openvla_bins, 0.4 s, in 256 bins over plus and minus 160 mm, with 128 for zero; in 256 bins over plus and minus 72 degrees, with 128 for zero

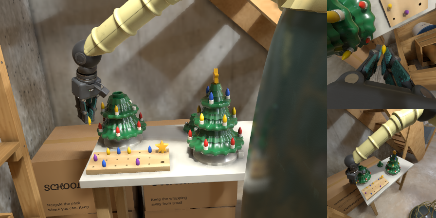R -270 21 975, -17 82 55, -70 30 -65, 12. Base. Camera 504, -6 -93 -36

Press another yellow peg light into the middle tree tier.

125 54 163 128 129 128 0 128 128 128
